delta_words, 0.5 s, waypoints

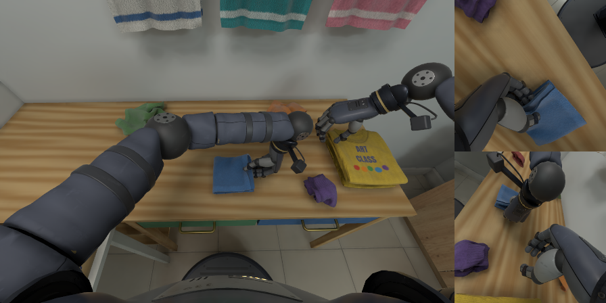R 304 425 351, 0 100 -1, -97 0 24, 23, tips 15 28 124, 21 66 125, 4 66 125, -12 66 122, -28 68 109. L 75 538 306, -82 57 -1, -57 -82 0, 21, tips 15 -28 124, 21 -65 125, 4 -65 125, -13 -65 121, -28 -66 109. Base. Head 0 54. Camera 1357, 0 81 58, 100 0 0

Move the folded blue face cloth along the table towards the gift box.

R right 0t500499500i500500500r500500500l500500500 L right 24 up 5 away 1 ccw 1 tipright 7 close 1t500500500i500501500m500499500r500500500l500500500 B500500500
